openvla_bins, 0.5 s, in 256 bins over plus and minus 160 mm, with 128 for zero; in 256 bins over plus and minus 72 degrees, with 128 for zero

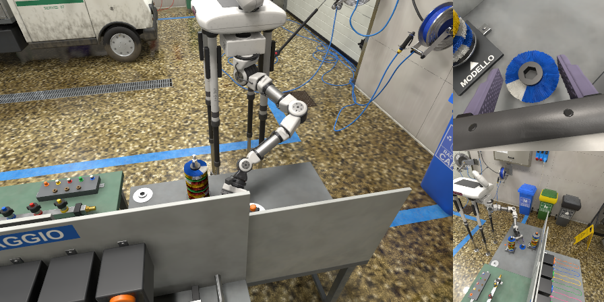R 6 273 1226, -33 93 -13, -90 -27 34, 72. Base. Camera 1079, -2 -76 -65

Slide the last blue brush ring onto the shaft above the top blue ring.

125 161 136 128 128 128 140 128 128 128
